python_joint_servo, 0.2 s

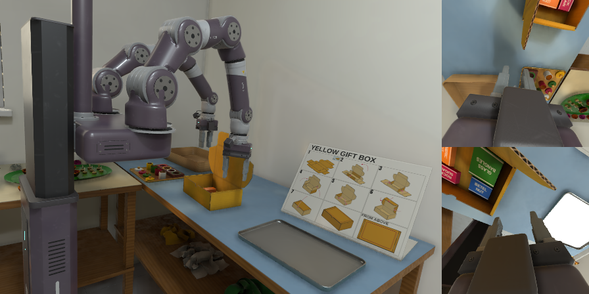R joints -6 30 32 99 1 19 -31, 418 -150 147, 0 1 -100, 59 -81 -1, 62. L joints 3 47 19 70 0 46 -99, 547 213 185, -2 0 -100, -99 12 2, 29. Torso joints 772. Base. Camera -280 -881 435, 64 75 -18, 77 -63 9
right.servo_j([-0.104, 0.525, 0.560, 1.724, 0.021, 0.329, -0.545])
right.gripper.move(0.062)
left.servo_j([0.046, 0.813, 0.335, 1.215, -0.007, 0.795, -1.729])
left.gripper.move(0.029)
torso.move(0.772)
base.move(0.000, 0.000, 0.000)

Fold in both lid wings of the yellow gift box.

right.servo_j([-0.005, 0.524, 0.524, 1.691, 0.016, 0.404, -1.022])
right.gripper.move(0.059)
left.servo_j([0.041, 0.810, 0.337, 1.218, -0.008, 0.793, -1.723])
